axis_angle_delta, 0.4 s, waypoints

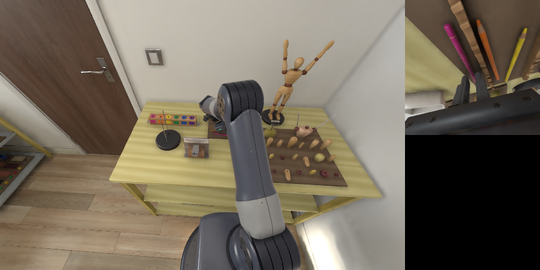R 569 43 31, -5 -58 -82, 99 -10 1, 15. Base. Head 4 50. Camera 18 159 662, 64 4 -77, 7 -100 0

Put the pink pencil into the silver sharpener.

position: 0.0 0.0 -1.0; rotation: 0.48 -0.88 0.01 0.1
base: 0.0 0.0 0.0
head: 0.0 -0.1
